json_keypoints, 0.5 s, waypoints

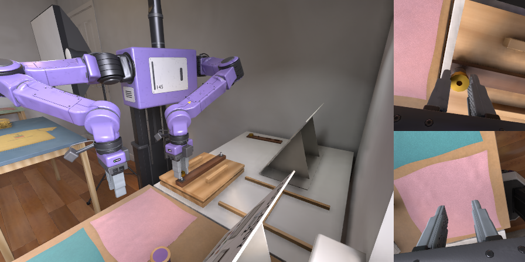R 358 -371 912, 0 0 -100, -100 0 0, 40. L 367 -145 871, 0 0 -100, -18 98 0, 29. Base. Camera 873 -507 1239, -71 63 -32, 67 74 -3
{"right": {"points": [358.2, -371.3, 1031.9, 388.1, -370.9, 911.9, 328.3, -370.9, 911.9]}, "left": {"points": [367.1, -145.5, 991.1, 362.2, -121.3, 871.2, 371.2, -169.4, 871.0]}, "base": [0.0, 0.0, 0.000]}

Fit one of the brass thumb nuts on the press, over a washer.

{"right": {"points": [358.3, -371.0, 1032.4, 388.2, -370.7, 912.4, 328.4, -370.7, 912.4]}, "left": {"points": [367.5, -145.1, 977.5, 365.3, -135.0, 857.5, 369.0, -155.0, 857.4]}}
